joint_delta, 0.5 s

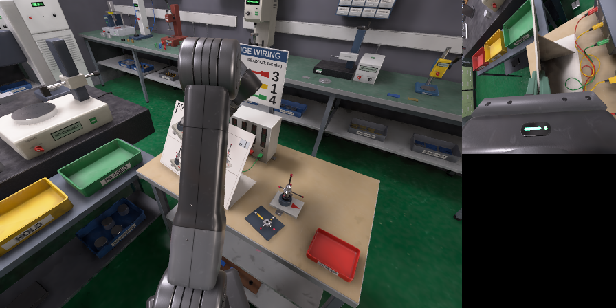R joints 27 44 56 45 86 -54, 639 -166 237, 27 66 -70, 45 -73 -51, 3. Torso joints 479. Base. Camera -87 -28 681, 73 -24 -64, -31 -95 0

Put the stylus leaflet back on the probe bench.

R500501498500501500540 B500500500
